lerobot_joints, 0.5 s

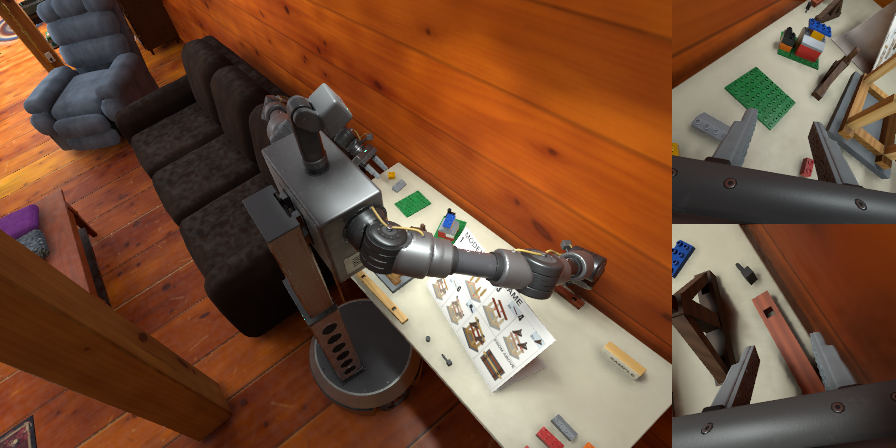R joints 68 38 -108 44 -36 40 -146, 613 -375 830, 15 57 -81, 97 -26 0, 53. L joints 26 74 -62 109 -24 17 -125, 406 313 920, 28 -77 -58, -87 -46 19, 54. Torso joints 842. Base. Camera -173 -739 2105, 19 61 -77, 85 -50 -19
{"right_j1.pos": 67.5, "right_j2.pos": 38.3, "right_j3.pos": -107.5, "right_j4.pos": 43.7, "right_j5.pos": -35.7, "right_j6.pos": 40.5, "right_j7.pos": -145.7, "right_grip.pos": 48, "left_j1.pos": 25.5, "left_j2.pos": 73.6, "left_j3.pos": -61.7, "left_j4.pos": 108.7, "left_j5.pos": -24.2, "left_j6.pos": 17.1, "left_j7.pos": -125.4, "left_grip.pos": 49, "t1.pos": 841.9, "forward.pos": 0.0, "left.pos": 0.0, "turn_left.pos": 0.0}

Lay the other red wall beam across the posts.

{"right_j1.pos": 61.9, "right_j2.pos": 30.5, "right_j3.pos": -109.8, "right_j4.pos": 30.3, "right_j5.pos": -29.9, "right_j6.pos": 45.6, "right_j7.pos": -144.7, "right_grip.pos": 48, "left_j1.pos": 25.5, "left_j2.pos": 73.6, "left_j3.pos": -61.7, "left_j4.pos": 108.8, "left_j5.pos": -24.2, "left_j6.pos": 17.0, "left_j7.pos": -125.4, "left_grip.pos": 49, "t1.pos": 841.9, "forward.pos": 0.0, "left.pos": 0.0, "turn_left.pos": 0.0}
